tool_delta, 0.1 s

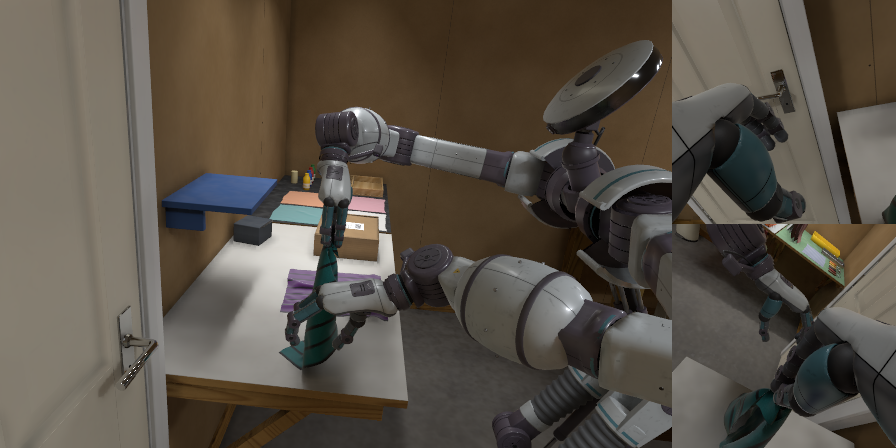R 23 360 974, 0 100 0, -10 0 -100, 0, tips 20 50 153, 30 60 154, 5 61 154. L 0 482 773, -39 90 19, 90 34 27, 71, tips 21 -12 153, 30 -104 154, 6 -103 155. Base. Camera 1509, 2 32 95, 100 -7 0

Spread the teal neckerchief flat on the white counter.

R485500490500500500501t505531486i499482491m501490495 L504512505502512484501t500500500i500500501m500500500 B500500500
